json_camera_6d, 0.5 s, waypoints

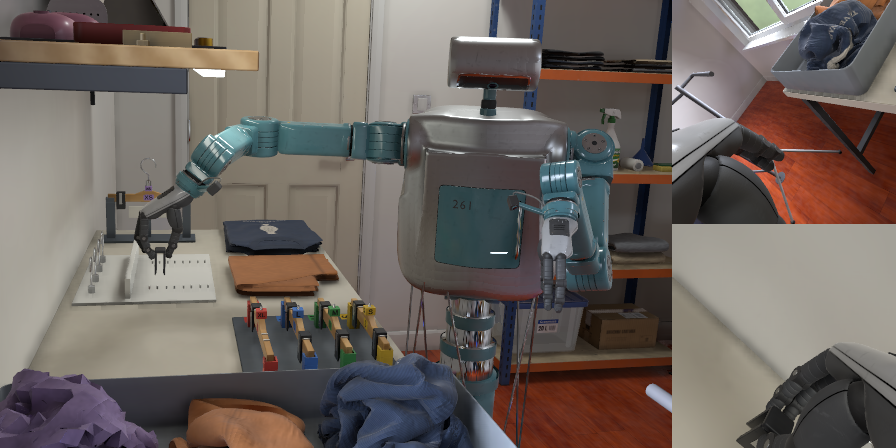R -359 56 1494, -5 98 21, -98 -1 -21, 16, tips 16 30 124, 24 61 125, 7 61 125. L 382 126 1321, -4 98 21, 17 -20 96, 96, tips 15 12 123, 21 -106 124, 4 -106 125. Base. Camera 548, 4 -98 -21
{"right": {"position": [-0.359, 0.056, 1.494], "rotation": [0.202, 0.215, -0.955, -0.978, -0.006, -0.209], "gripper": 0.016, "thumb": [0.016, 0.030, 0.124], "index": [0.024, 0.061, 0.125], "middle": [0.007, 0.061, 0.125]}, "left": {"position": [0.382, 0.126, 1.321], "rotation": [-0.984, -0.074, 0.161, 0.172, -0.200, 0.965], "gripper": 0.096, "thumb": [0.015, 0.012, 0.123], "index": [0.021, -0.106, 0.124], "middle": [0.004, -0.106, 0.125]}, "base": [0.000, 0.000, 0.000]}

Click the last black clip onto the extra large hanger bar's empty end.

{"right": {"position": [-0.215, 0.091, 1.356], "rotation": [0.203, 0.218, -0.955, -0.977, -0.013, -0.211], "gripper": 0.002, "thumb": [0.016, 0.041, 0.121], "index": [0.023, 0.055, 0.124], "middle": [0.006, 0.056, 0.123]}, "left": {"position": [0.382, 0.126, 1.321], "rotation": [-0.984, -0.075, 0.160, 0.172, -0.200, 0.964], "gripper": 0.096, "thumb": [0.015, 0.012, 0.123], "index": [0.021, -0.106, 0.124], "middle": [0.004, -0.106, 0.125]}, "base": [0.000, 0.000, 0.000]}
